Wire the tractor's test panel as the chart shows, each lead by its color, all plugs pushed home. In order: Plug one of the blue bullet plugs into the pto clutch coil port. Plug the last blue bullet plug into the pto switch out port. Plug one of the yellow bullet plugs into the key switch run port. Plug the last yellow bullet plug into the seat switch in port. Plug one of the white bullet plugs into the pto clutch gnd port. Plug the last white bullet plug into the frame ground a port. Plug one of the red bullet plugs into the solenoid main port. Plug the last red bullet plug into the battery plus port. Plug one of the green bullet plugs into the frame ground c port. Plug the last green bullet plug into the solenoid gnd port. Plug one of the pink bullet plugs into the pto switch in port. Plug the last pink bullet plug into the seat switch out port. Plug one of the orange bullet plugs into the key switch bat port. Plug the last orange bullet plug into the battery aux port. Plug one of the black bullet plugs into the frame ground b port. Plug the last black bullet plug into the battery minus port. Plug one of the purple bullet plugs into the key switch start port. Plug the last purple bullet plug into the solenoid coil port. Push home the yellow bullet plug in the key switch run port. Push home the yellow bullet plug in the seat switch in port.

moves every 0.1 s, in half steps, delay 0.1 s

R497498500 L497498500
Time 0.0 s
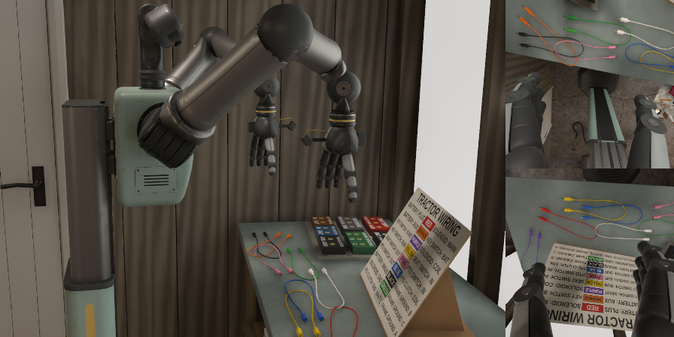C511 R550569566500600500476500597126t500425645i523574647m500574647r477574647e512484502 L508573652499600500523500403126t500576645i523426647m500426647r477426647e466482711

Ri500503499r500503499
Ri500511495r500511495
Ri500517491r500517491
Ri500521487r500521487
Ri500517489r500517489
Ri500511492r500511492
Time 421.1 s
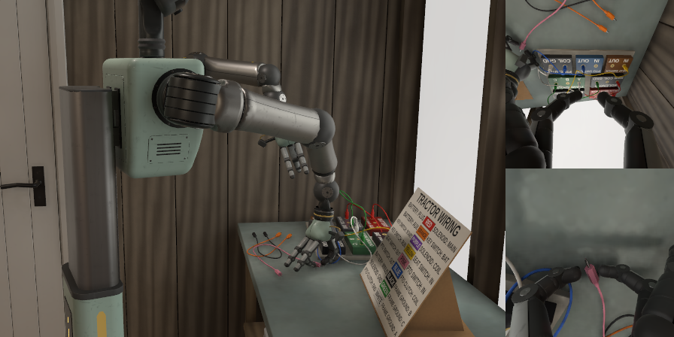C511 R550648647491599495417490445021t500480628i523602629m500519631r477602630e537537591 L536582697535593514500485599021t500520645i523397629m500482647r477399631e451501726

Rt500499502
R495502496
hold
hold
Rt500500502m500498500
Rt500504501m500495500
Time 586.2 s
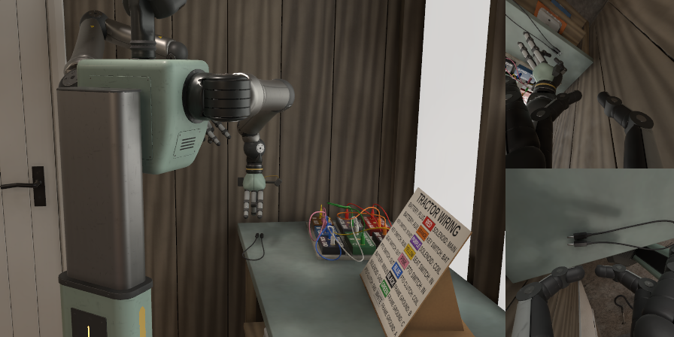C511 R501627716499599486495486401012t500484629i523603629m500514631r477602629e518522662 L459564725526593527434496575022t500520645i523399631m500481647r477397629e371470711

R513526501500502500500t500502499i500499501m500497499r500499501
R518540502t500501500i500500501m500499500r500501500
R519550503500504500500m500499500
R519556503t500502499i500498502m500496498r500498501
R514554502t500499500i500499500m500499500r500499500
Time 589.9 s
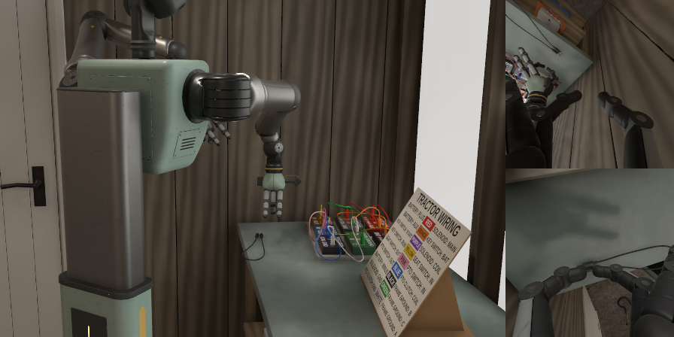C511 R518627717499599486484487402009t500486629i523603629m500512631r477603629e524523659 L459563725526593527434496575022t500520645i523399631m500481647r477397629e371470711

R495502482507564493500t500488501m500511500
R495502482507568493500t500488501m500512500
R496502483505570494500t500488500m500512500
R494502485507570495500t500488504m500512504
R494500485507568495500t500487509m500512509e521506488
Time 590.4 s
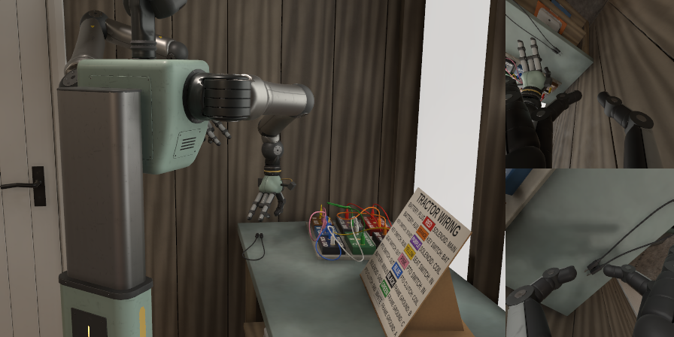C511 R517628713499600492430494429041t500471629i523603629m500529631r477603629e534526653 L459563725526593527434496575022t500520645i523399631m500481647r477397629e371470711

R495500486507568495500e516500489
R494502485507570495500
R495502482506570498500
R495502482507566500500
R495502486504552499500
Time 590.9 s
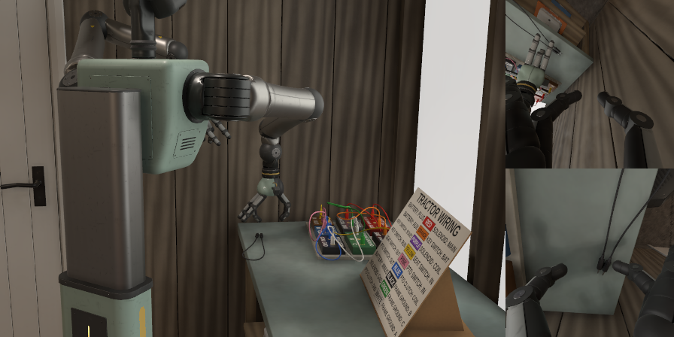C511 R515629709500600498401500485063t500459639i523603629m500539640r477603629e540529647 L459563725526593527434496575022t500520645i523399631m500481647r477397629e371469711

R496502488503534500500
R497498492503518500500
hold
hold
hold
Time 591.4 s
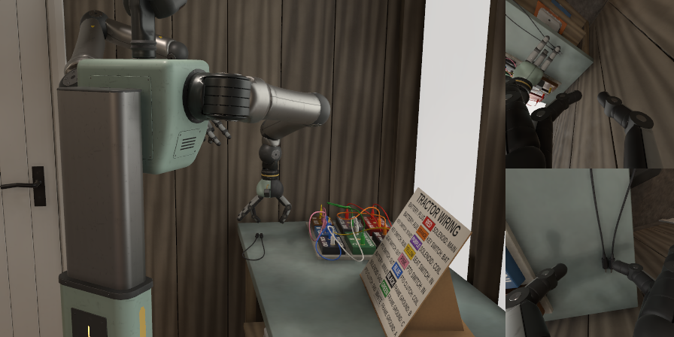C511 R515630708500600500400500508062t500459639i523603629m500539640r477603629e542531645 L459563725526593527434496575022t500520645i523399631m500481647r477397629e371469711

hold
hold
R500498500
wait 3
R497510500499500498500t500504495m500496495
R497524502t500505493m500495493
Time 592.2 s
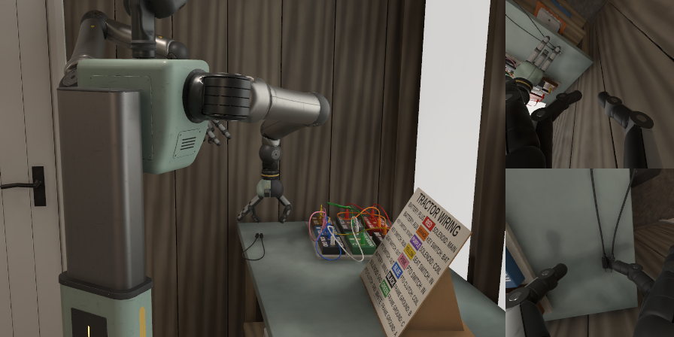C511 R515630708500600500400500508060t500460638i523603629m500538639r477603629e541531646 L459563725526593528434496575022t500520645i523399631m500481647r477397629e371469711

R495536506500498497500m500495493
R496542508501496494500
R496548505t500501498
R497546502500498497500t500500502m500498500
R499536498t500501504i500497502m500494498r500497502
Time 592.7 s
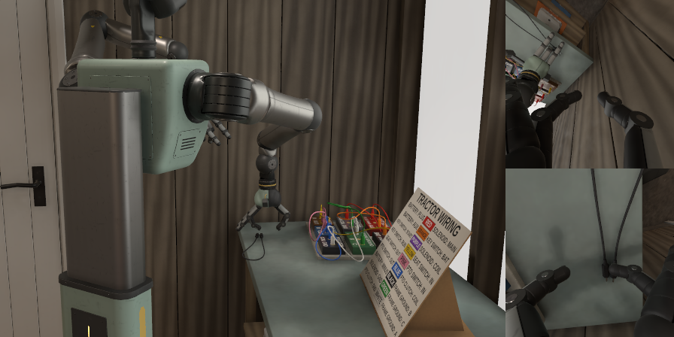C511 R514642710503600499400503505050t500465631i523603629m500533632r477603629e535538649 L459564725526593527434496575022t500520645i523399631m500481647r477397629e371469711

R500522497t500501500i500500499m500501500r500500499
R508510497t500501498i500501499m500502500r500501499
R515502497
R521498495
R525498497
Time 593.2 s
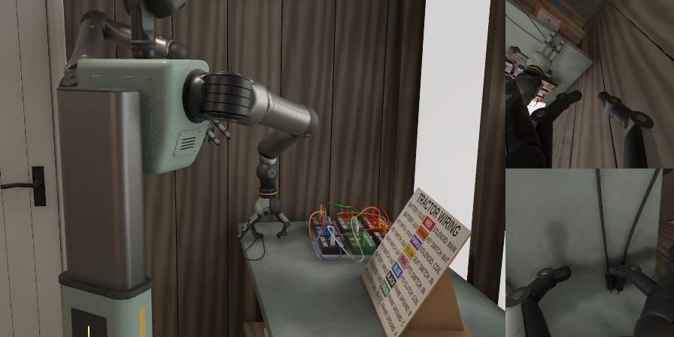C511 R516646710504600500400504505049t500466631i523603629m500533632r477603629e535539649 L459563725526593528434496575022t500520645i523399631m500481647r477397629e371469711

R527498501
R527498503
R527498503
R522494504
R509476503500500503500
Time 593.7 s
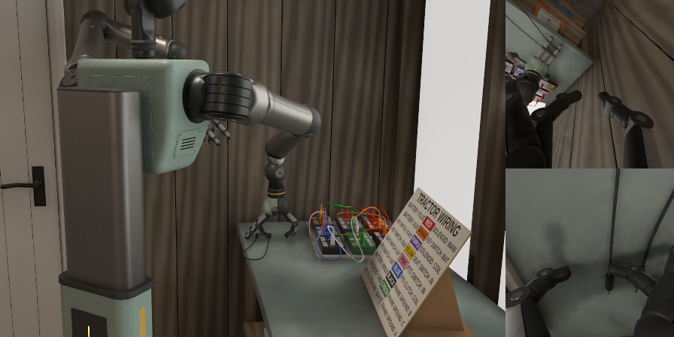C511 R524645711503600500400503505049t500466630i523603629m500533632r477603629e536539648 L459563725526593527434496575022t500520645i523399631m500481647r477397629e371469711

R491454508500500507500
R476436529501500516500
R470432548502500520500e475468530
R473446548501500516500
R481466535501500509500
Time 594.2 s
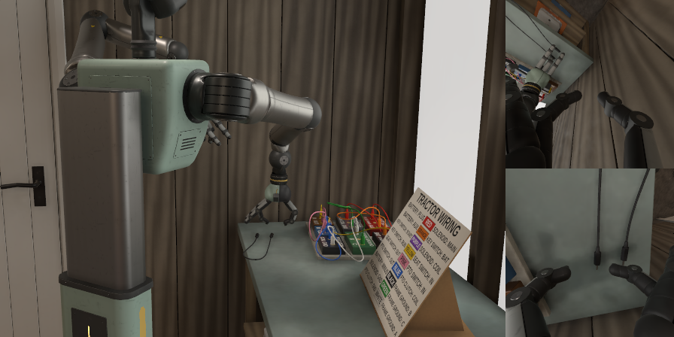C511 R518631720491600501401491505049t500466630i523603629m500533632r477603629e533532652 L459563725526593528434496575022t500520645i523399631m500481647r477397629e371469711

R491484516
hold
R501498494
hold
hold
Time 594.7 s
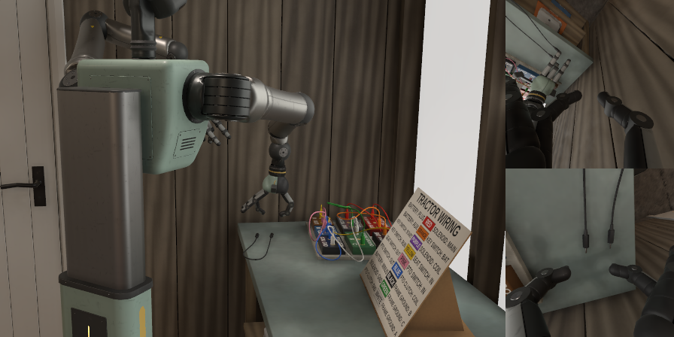C511 R517629723489599501401489505049t500466630i523603629m500533632r477603629e532531653 L459563725526593528434496575022t500520645i523399631m500481647r477397629e371469711

hold
Rt500503499m500496499
Rt500506499m500493499
Rt500509499m500490499
Rt500509499m500489499
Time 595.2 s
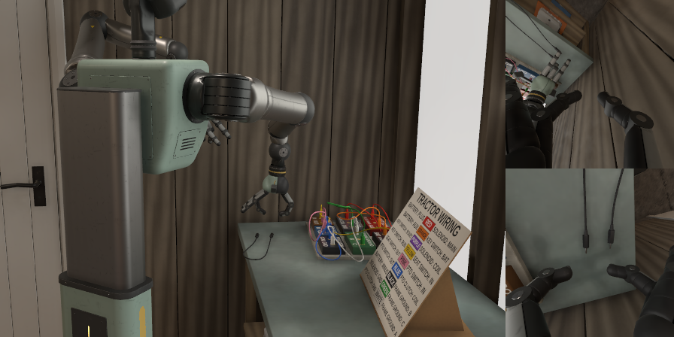C511 R517629723489599501401489505039t500470630i523603629m500527631r477603629e532531653 L459563725526593527434496575022t500520645i523399631m500481647r477397629e371469711

Rm500495499
Rm500495500
hold
Rt500502500
Rt500503500
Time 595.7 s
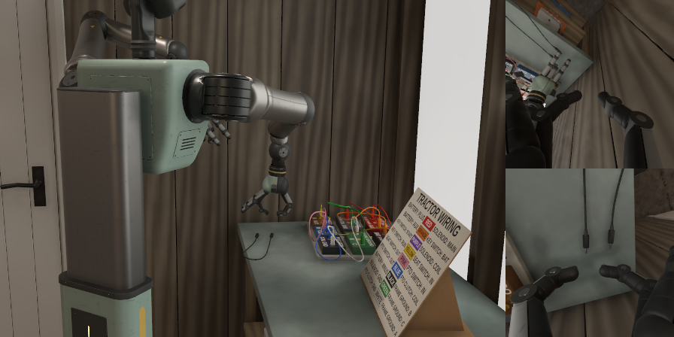C511 R517629723489599501401489505024t500477629i523603629m500519631r477603629e532531653 L459563725526593527434496575022t500520645i523399631m500481647r477397629e371469711

Rt500499499m500498499
Rt500501499i500497502m500495498r500497502
Rt500502500i500500501m500501500r500500501
R498506494498502501500t500502500m500501501
R497518492498504501500
R496534488501506502500
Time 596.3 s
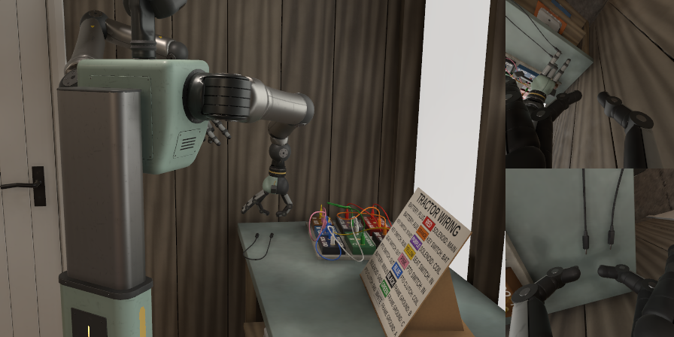C511 R517631722488599500401488507022t500479629i523602629m500518631r477602629e531532653 L459563725526593528434496575022t500520645i523399631m500481647r477397629e371469711

R497546485502510503500
R500554486501510504500
R499556488500508503500
R497550492
R498536494
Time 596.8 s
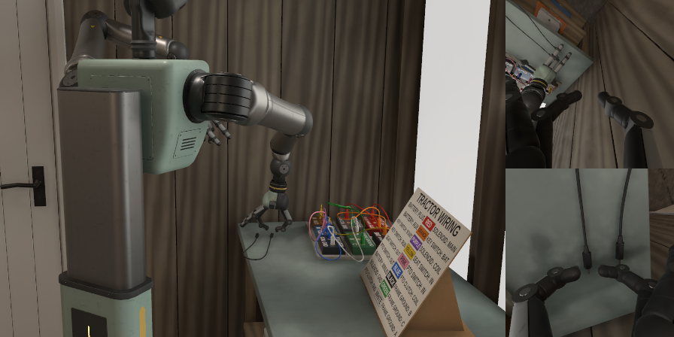C511 R517646720486599501402486514022t500479629i523602629m500519631r477602629e529541652 L459563725526593528434496575022t500520645i523399631m500481647r477397629e371469711

R498518497
R499506496
Rt500500501
hold
Rt500499502
Rt500502502m500496500
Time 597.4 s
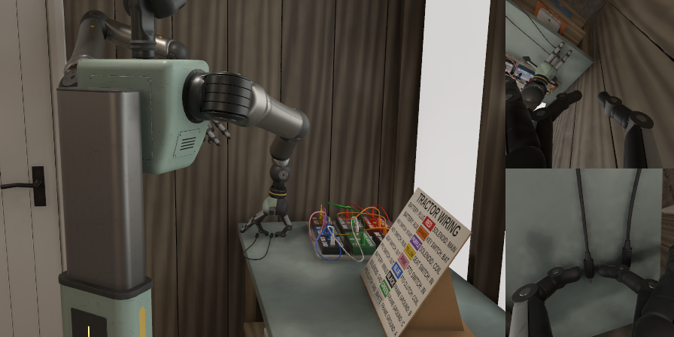C511 R517648720487599501402487514021t500480628i523602629m500519631r477602629e528543653 L459563725526593528434496575022t500520645i523399631m500481647r477397629e371470711

Rt500504501m500495500
Rm500495500
Rt500503501m500495500
Rt500503501m500495500
hold
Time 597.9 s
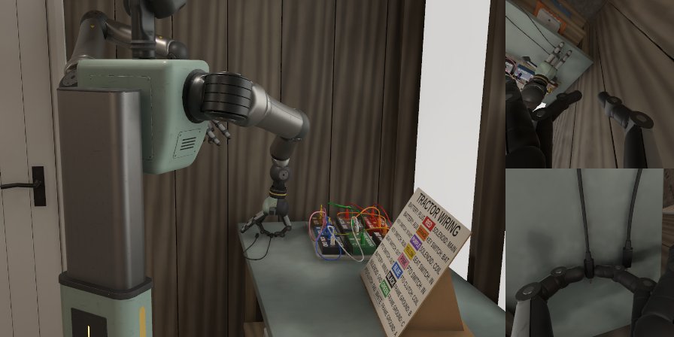C511 R517648720487599501402487514010t500484628i523602629m500512631r477602629e528543653 L459563725526593527434496575022t500520645i523399631m500481647r477397629e371470711

Rt500503501m500499500
Rt500499500m500497498
Rt500501499i500496503m500494496r500496504
Ri500495504r500494505
R497484495t500502500i500494505m500494498r500494505
R498454497t500502500m500495498r500495504
R501416494499520513500t500503499i500495504m500496499r500494504
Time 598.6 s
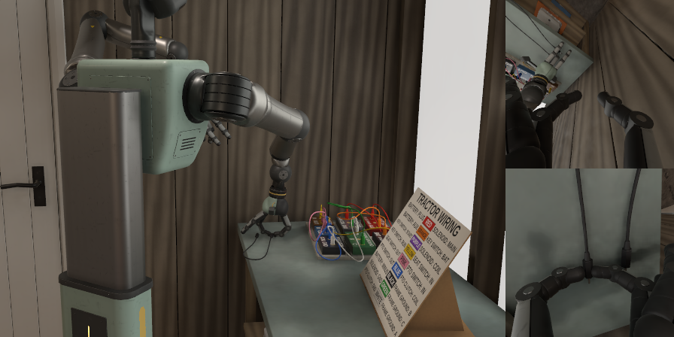C511 R516644720486599501402486514006t500485628i523597634m500508630r477596634e530541652 L459564725526593527434496575022t500520645i523399631m500481647r477397629e371470711

R502384489500552534500t500504498i500494504m500495498r500494504
R503368476497566548500t500505498i500493504m500494498r500493504
R501366463494558548500i500493504m500493497r500493504e585478419
R497370451496546544500t500506497i500494504m500492496r500493504e580482408
R495374440499534540500t500505498i500495503r500494504e574476400
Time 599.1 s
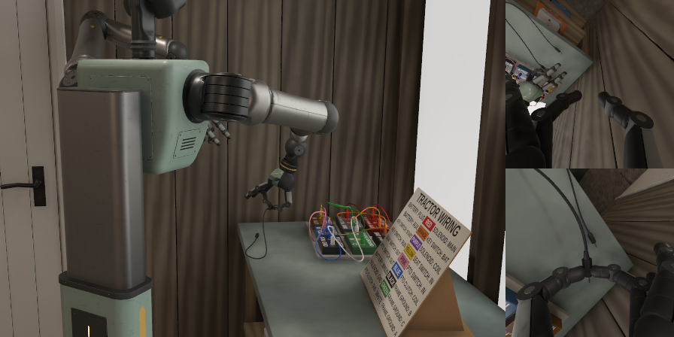C511 R516614715458590512426459554005t500485629i523588639m500508631r477587640e554534631 L459563725526593527434496575022t500520645i523399631m500481647r477397629e371469711

R492378432502524535500i500495503m500493497r500494503e565474394
R488376430509516530500t500504498i500494503m500494497r500494503e554482389
R488378430514512527500m500495497r500497502e543488387
R490376429516508520500t500503499i500499501m500496498r500501500
R490376429519506513500i500503499m500497498r500505498
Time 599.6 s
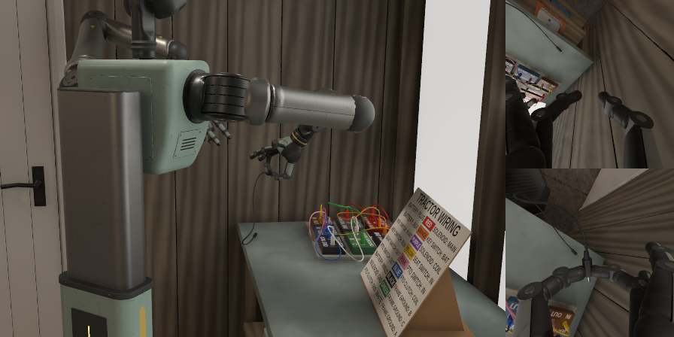C511 R514581697439575528451438561005t500486629i523581643m500508631r477580644e568528600 L459563725526593527434496575022t500520645i523399631m500481647r477397629e371470711

R488376430521504510500t500502499i500506497r500507496
R487376436525502507500i500507496m500498499r500507495
R490372444527500503500i500507496r500507495
R492370454532500500500i500506496r500506496
R492366467535500498500i500505497r500505497
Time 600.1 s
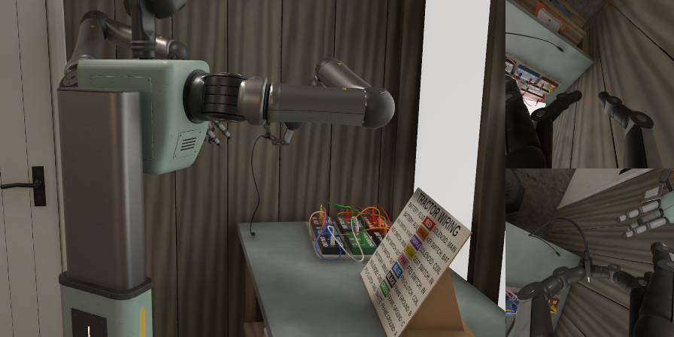C511 R512547681437563546456423546005t500486629i523590639m500509631r477589639e570521574 L459563725526593527434496575022t500520645i523399631m500481647r477397629e371470711

R492364479535500495500r500504498
R495360489537500494500
R497380495533500494500i500501499r500502499
R497414500525500497500i500501499
R497448500514500500500
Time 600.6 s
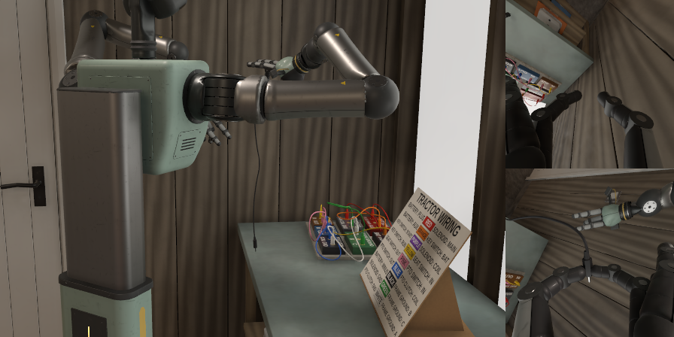C511 R511513677441549564451415520005t500486629i523594636m500509631r477595636e569516566 L459563725526593528434496575022t500520645i523399631m500481647r477397629e371470711

R497480500r500501499
R497494500502500499500
hold
hold
hold
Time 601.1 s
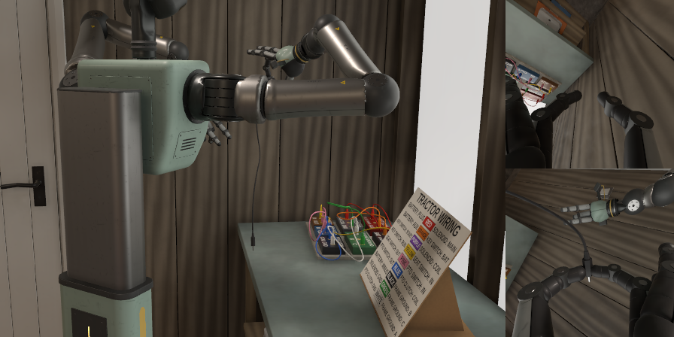C511 R511509677441547566451414517005t500486629i523595635m500509631r477596635e569515566 L459563725526593528434496575022t500520645i523399631m500481647r477397629e371470711

hold
R494498499
R493498500
hold
hold
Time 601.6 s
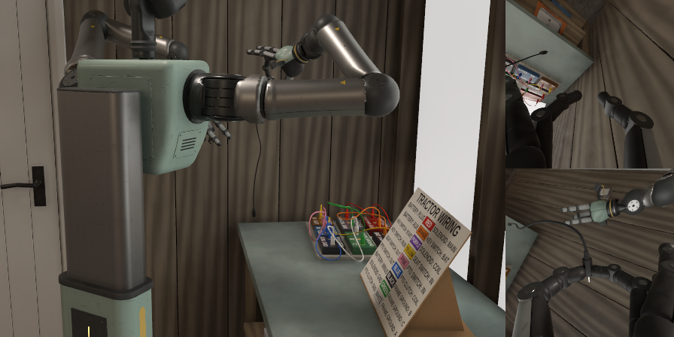C511 R511509677441547566451414517005t500486629i523595635m500509631r477596635e569515566 L459563725526593528434496575022t500520645i523399631m500481647r477397629e371470711

hold
hold
hold
hold
hold
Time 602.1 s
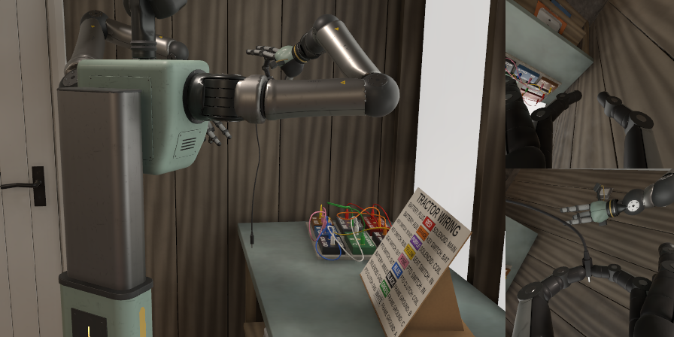C511 R511509677441547566451414517005t500486629i523595635m500509631r477596635e569515566 L459563725526593528434496575022t500520645i523399631m500481647r477397629e371470711

B500500499
B498498492
B494495479
B489491465
B485488452
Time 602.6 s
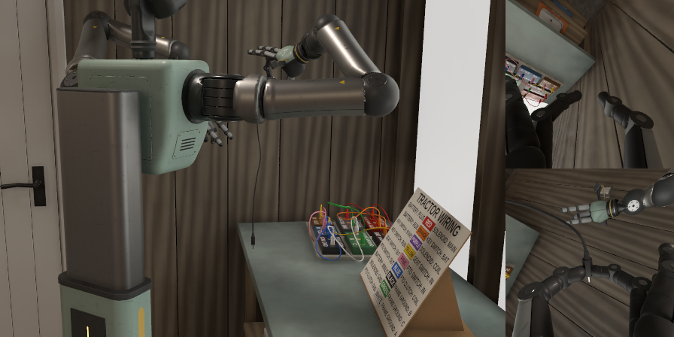C511 R514509673444547568452415519005t500486629i523595635m500509631r477596635e568515554 L465564722527593526437497578022t500520645i523399631m500481647r477397629e379470711

B482486442
B480485434
B479483428
B478483426
B478483427
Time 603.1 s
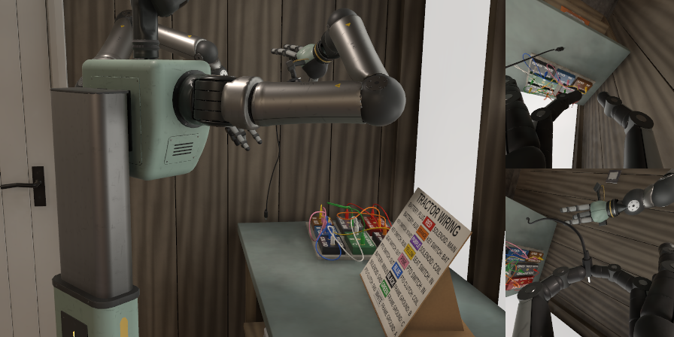C511 R533509630464547581459414531005t500486629i523595635m500509631r477596635e554515506 L498563691533593518460496592022t500520645i523399631m500481647r477397629e410470704

B479485432
B481486437
B484487446
B487490457
B491493470
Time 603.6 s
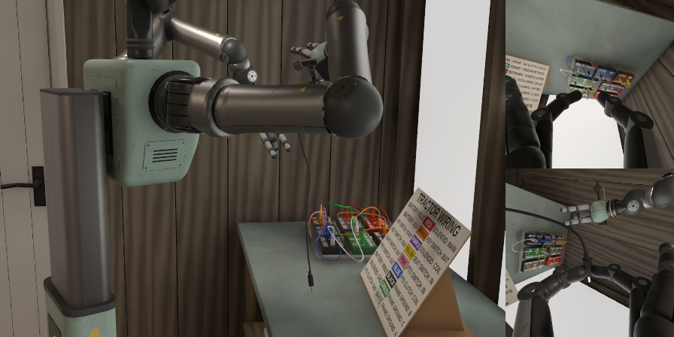C511 R538509595482546587466414539005t500486629i523595635m500509631r477596635e533515468 L517563662536593511480496598022t500520645i523399631m500481647r477397629e435470693

B496496485
B500500492
B502506486
B504512473
R494498499 B506517459
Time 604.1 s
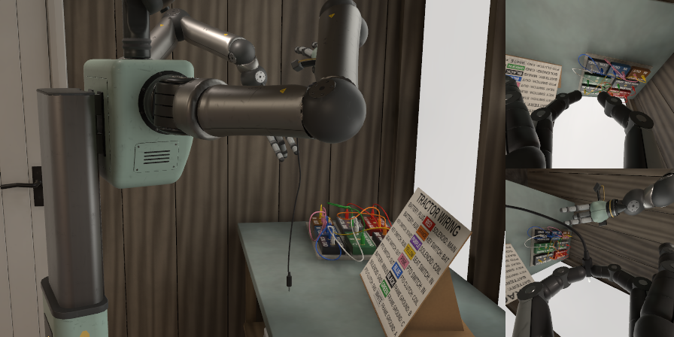C511 R540509587488547588469414541005t500486629i523595635m500509631r477596635e525515462 L523564655537593509487496599022t500520645i523399631m500481647r477397629e443470693

B507521448
B509525438
B510527431
B511528428
B511529427
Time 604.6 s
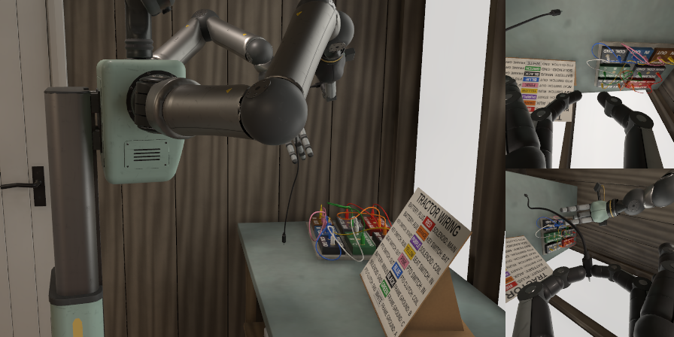C511 R540509574508547588478414547005t500486629i523595635m500509631r477596635e496515455 L538563644538593500509496600022t500520645i523399631m500481647r477397629e471470698

B511529428
B510526433
B508523441
B506519451
B505515463
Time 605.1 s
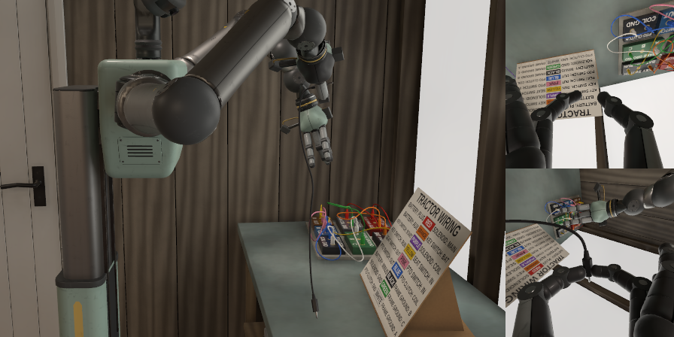C511 R537509560529547584491414551005t500486629i523595635m500509631r477596635e467515454 L553564628537593491533496594022t500520645i523399631m500481647r477397629e500470697

B503509477
B501504490
hold
hold
hold
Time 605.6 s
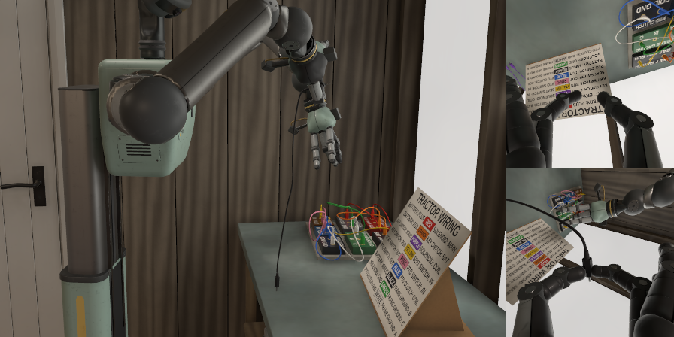C511 R536509556534547582494414551005t500486629i523595635m500509631r477596635e461515455 L556563623536593489539496592022t500520645i523399631m500481647r477397629e505470696

hold
hold
hold
hold
hold
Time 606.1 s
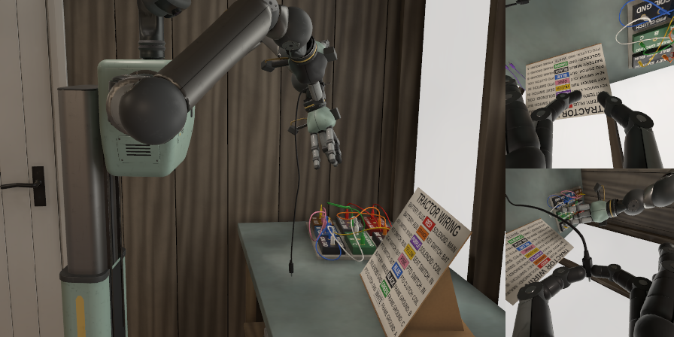C511 R536509556534547582494414551005t500486629i523595635m500509631r477596635e461515455 L556563623536593489539496592022t500520645i523399631m500481647r477397629e505470696

hold
hold
hold
hold
hold
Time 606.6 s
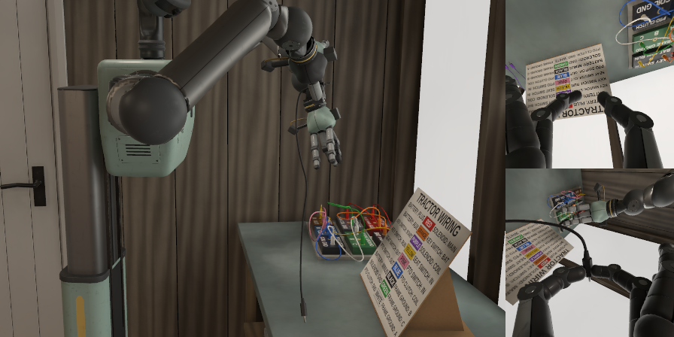C511 R536509556534547582494414551005t500486629i523595635m500509631r477596635e461515455 L556563623536593489539496592022t500520645i523399631m500481647r477397629e505470696

hold
hold
hold
hold
hold
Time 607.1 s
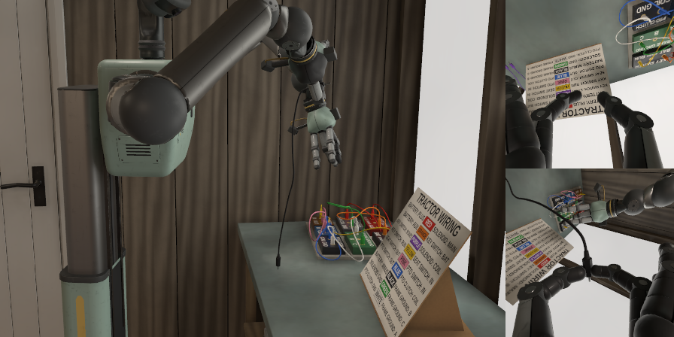C511 R536509556534547582494414551005t500486629i523595635m500509631r477596635e461515455 L556563623536593489539496592022t500520645i523399631m500481647r477397629e505470696

hold
hold
hold
hold
hold
